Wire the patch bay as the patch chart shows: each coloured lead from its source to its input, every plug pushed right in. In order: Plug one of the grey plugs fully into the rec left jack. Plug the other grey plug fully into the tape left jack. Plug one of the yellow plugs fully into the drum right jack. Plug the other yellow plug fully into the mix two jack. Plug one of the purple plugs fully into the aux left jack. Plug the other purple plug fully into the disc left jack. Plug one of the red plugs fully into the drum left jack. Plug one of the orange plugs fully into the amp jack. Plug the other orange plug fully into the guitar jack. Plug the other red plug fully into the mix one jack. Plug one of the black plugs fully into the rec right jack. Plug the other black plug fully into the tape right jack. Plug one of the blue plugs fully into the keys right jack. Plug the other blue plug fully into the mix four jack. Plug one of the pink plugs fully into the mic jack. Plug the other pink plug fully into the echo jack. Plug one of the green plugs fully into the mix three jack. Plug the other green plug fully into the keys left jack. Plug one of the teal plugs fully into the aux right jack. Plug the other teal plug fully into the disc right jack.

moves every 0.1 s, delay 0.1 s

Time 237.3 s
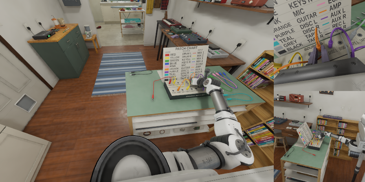C548 R618632397512558581599498487013e583596264

Re499501504
hold
hold
R500513499
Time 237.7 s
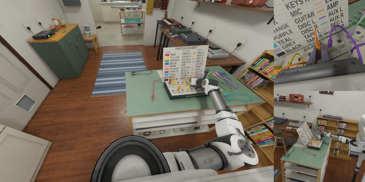C548 R618632396512558581599499486013e583596264

R499510499496500501510
R499510499496500501508
hold
R499508500
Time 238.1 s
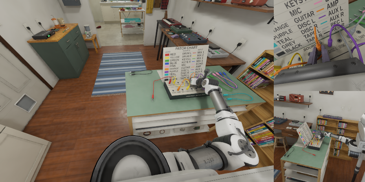C548 R617633396511559580599499486022e583596264

R502506499
R501503496
R500498491498501500500
R498488481
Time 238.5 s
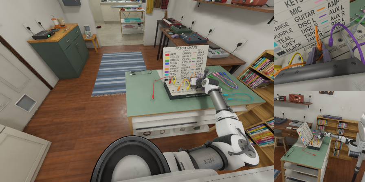C548 R617633395511560579599499486021e583595264

R496475471e507484470
R495465464e507479463
R494460459499500501509e505478459
R492456460497499501500e503475464
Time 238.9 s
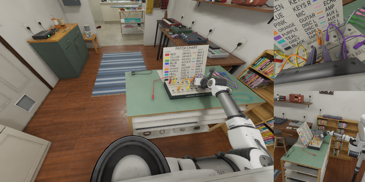C548 R616622383512561578599499485021e585590252

R489453464494499501500e501470471
R483449473489498502500
R477448481484497503500e499448505
R467451488480497503500e496443517
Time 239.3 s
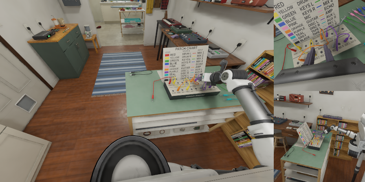C548 R610602369510570571599500487030e586578240

R458456492479497502500e492443524
R450465496478498502500
R444474498478498502500
R439486500477499502500
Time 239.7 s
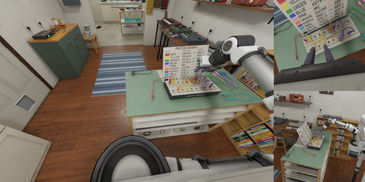C548 R589584366505590544600500490030e582551252

R437497502477499502500e488483547
R438510504477500503500e487491551
R442520505477500503500e484494552
R448531506477500502500e482500552
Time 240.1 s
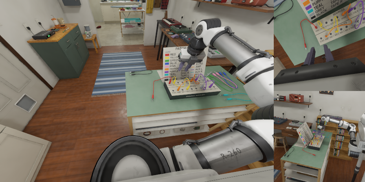C548 R567586367501599517600500490030e578546267

R453539506478501502500e482509553
R459547506477502502500e480514552
R465551506477502502500e477518552
R470554506477502503500e475528552
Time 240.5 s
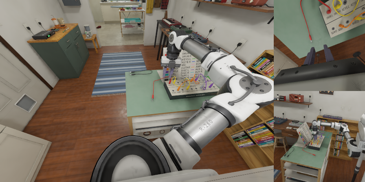C548 R548603370498599484599500488030e570548289

R473556506477503503500e472535550
R477556505477504503500e468535547
R481551505479503503500e464530542
R487539504485502502500e470525531
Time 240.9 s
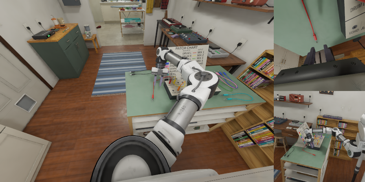C548 R537626372492587452599500484030e558561310

R492525503491501501500
R497512501496501500500
hold
hold
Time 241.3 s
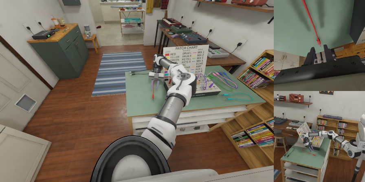C548 R534636373490580441598500482030e549570320

hold
R500503497500500501500
R499507494498500501500
R497513490497500501500
R495518487497500500500
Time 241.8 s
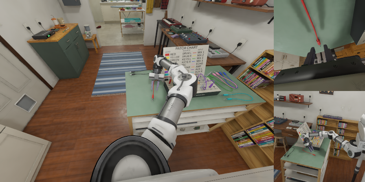C548 R534637372489580441598500482030e549571319

R496520486497500500500
R497519487497500501500
R498516491e503504497
R499512494e503503497
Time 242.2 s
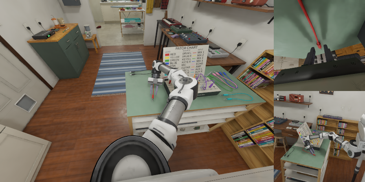C548 R532646366488577437598500482030e552575317

R500507497e502502498
R500504498
hold
hold
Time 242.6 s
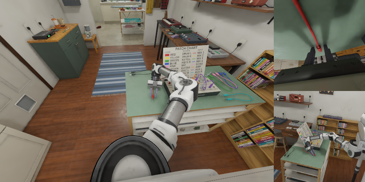C548 R532649365488577437598500482030e553576317

R500502499500500500470
hold
hold
hold
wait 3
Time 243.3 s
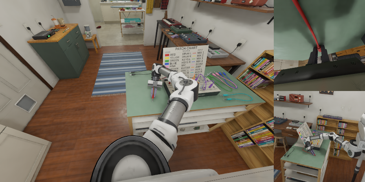C548 R532649365488577437598500482013e553576317

hold
R499496499
R499489500501500500500
R502473502506498499500
R506459504511497498500e513465485
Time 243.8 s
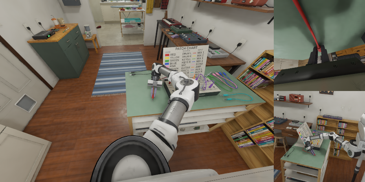C548 R532646365489578438598500482013e555573315

R510446508518495498500e517452475
R513440510524493498500e520450467
R517438511527492498500e521451458
R521439511527493498500e520460456
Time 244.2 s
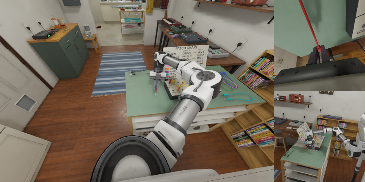C548 R536625368495591458599500490013e560557306

R527442512528493499500e523478455
R533446513528493500500e527496454
R543453512528494501500e528508453
R550462511528495502500e526512451
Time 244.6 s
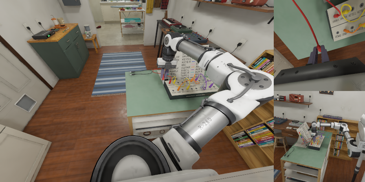C548 R547600373500600498600500500013e570546287

R558477509529496502500e526521448
R562489507529496502500e524529448
R563502502530497503500e523544445
R559513497530497503500e519557445
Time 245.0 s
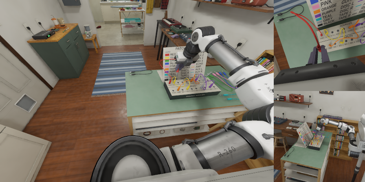C548 R574589376496590543600500508013e583559261

R546528491529498503500e512567444
R531540486526498503500e503572447
R516547488519499502500e496566459
R506548492512499502500e493551475
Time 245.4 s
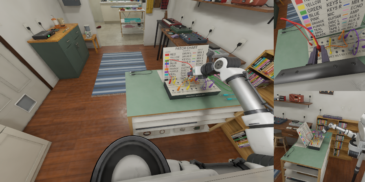C548 R590599372492569572599500511013e586581244

R500543496506499501500
R499535498
R500524500
R500515500
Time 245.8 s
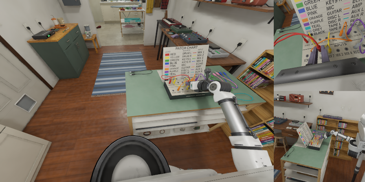C548 R592617370490560579599500512013e583598236

R500508500
hold
hold
hold
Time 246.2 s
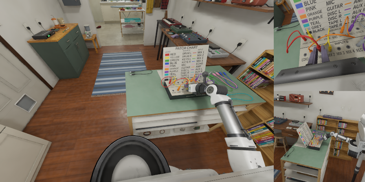C548 R592621370490561579599500512013e582600236

hold
R500501500499500500500
R500502501498500500500
R500504501498500500500
R499504502
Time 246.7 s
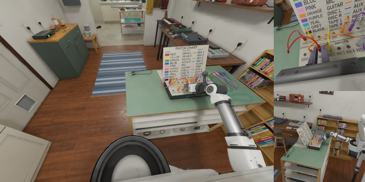C548 R592622370490562578599500512013e583600237

R500504503
R500504503
R500504503
R500503503
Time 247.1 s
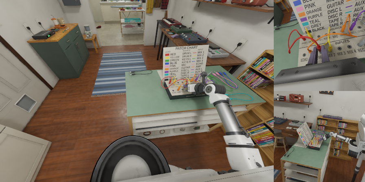C548 R592623371490562578599500512013e583600238

R500503502
R500504500e500499499
R500505499e500499499
R500506500
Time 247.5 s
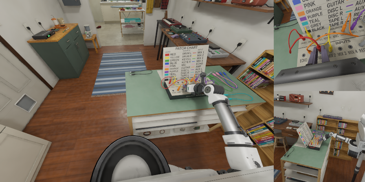C548 R591625372490562578599500512013e583600239

R500506500
R500506500
R500507500
R500508500
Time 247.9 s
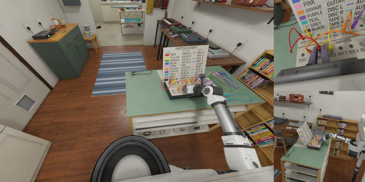C548 R592627372490562578599500512013e582602238

R500509500
R500508500
R501509500
R501511500
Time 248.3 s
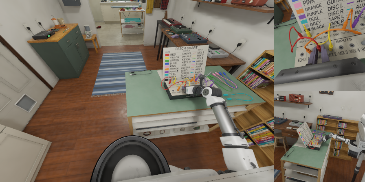C548 R592629372490561578599500512013e582603238

R501513500
R500516500
R500517500
R501513500
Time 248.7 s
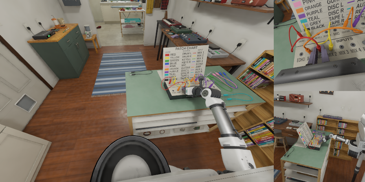C548 R592631372490561579599500512013e581605238

R501508500
R501508500
hold
hold
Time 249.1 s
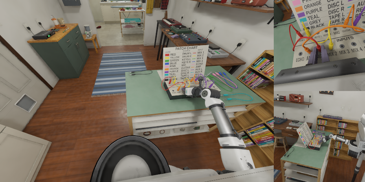C548 R592631372490561579599500512013e581605238

hold
R500504500499500500500
R500501500500500500510
R500500500500500500508
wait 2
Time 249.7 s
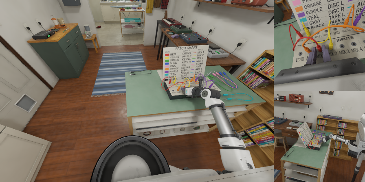C548 R591631372490561579599500513023e581606238

hold
R501496496e501496495
R501491490e501494490
R503481480e500491481
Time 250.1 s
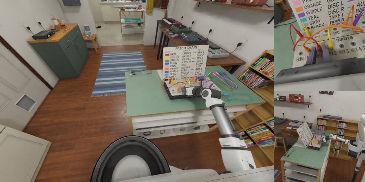C548 R592629370490561579599500512021e581604236

R504470472500501500509e500485476
R505458469496504500500e503471477
R504449473492507500500e506456485
R503443483488511499500e508442498
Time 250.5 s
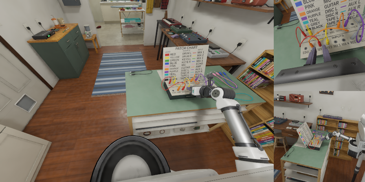C548 R593613358495565576600500507029e582593227

R501443493485513500500
R499455499487512500500e505444519
R500470500491509500500e501460514
R501485500e499478506
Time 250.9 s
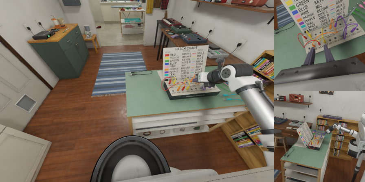C548 R593596356505576564600500491030e585575231

R500494500e500494504
R500499500500500500500
hold
R500501500
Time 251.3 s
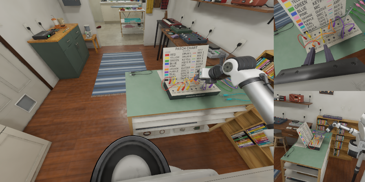C548 R594593356507578563599500489030e584569233

B507495500
B517485500
B529475500
B537469500
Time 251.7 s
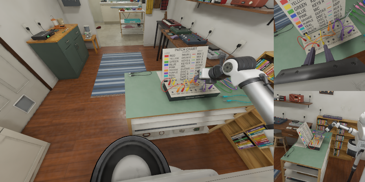C548 R594592356507578563599500489030e584569231

B541467500
B538468500
B532473500
B521482500
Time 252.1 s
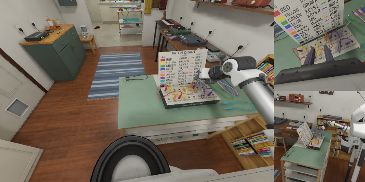C548 R594593356507578562599500489030e583569230

B509493500
hold
hold
hold
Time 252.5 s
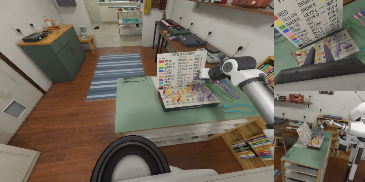C548 R594593356507578563599500489030e585569233

hold
hold
hold
R491501501497503500500
R479503502494506501500
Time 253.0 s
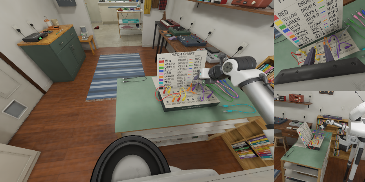C548 R593593356507578562599500489030e584568233

R462504504489510502500e498470521
R450506506485514503500e496461534
R442506508482516504500e493460549
R438505511482517505500e489464558
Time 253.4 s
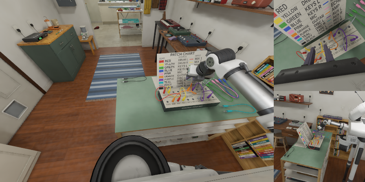C548 R579594358512586550597501475030e584558241

R437504514482518507500
R437503517483518508500e485492570
R438503519483517509500e482502570
R439502521484517510500e476501567
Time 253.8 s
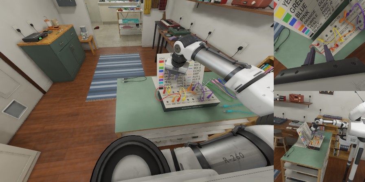C548 R549597365511597519586500449030e576548275

R439501523485518511500e471500562
R439502525486518511500e468504558
R441504528487517512500e467510553
R442507529488517513500e467515548
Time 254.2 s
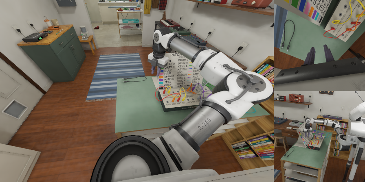C548 R527597374499600499572500431030e567549295

R444512530489518514500e468520542
R447518532491518515500e469524538
R452526534492517515500
R457533534493517516500
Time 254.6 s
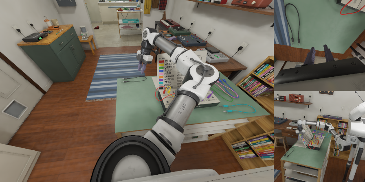C548 R503602387477596485552499415030e552556314

R463541534494518516500
R470546533495518516500
R477549531497516515500e486539510
R484548527498515514500
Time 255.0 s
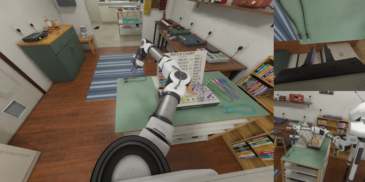C548 R487618401452586484529499404030e542573325

R491538520499511510500
R495526513500507507500
R499512507501504503500
R501504502501502501500
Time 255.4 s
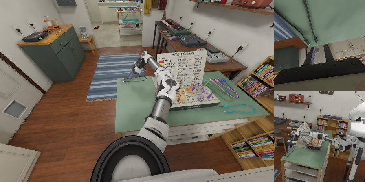C548 R482635410437577491513499401030e537586327

hold
hold
hold
R497503501
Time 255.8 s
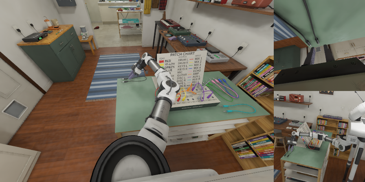C548 R482635410436577492512500401030e537586327

R494508501
R489514502
R486518502
R485520502
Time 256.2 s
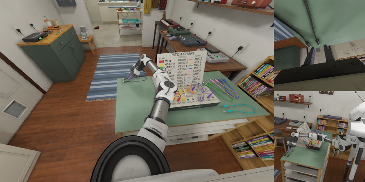C548 R479639411436577492512500401030e536588327

R487521501
R490517500
R494512500e498503499
R496507500
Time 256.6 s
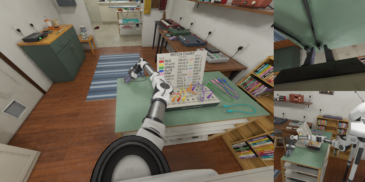C548 R473648411436577492512500401030e532592329

R498504500
hold
hold
R500501500500501500470
hold
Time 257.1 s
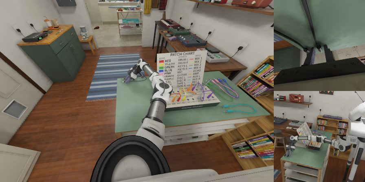C548 R473648411436577492512500401030e531592329

R500501500500500500500
hold
hold
hold
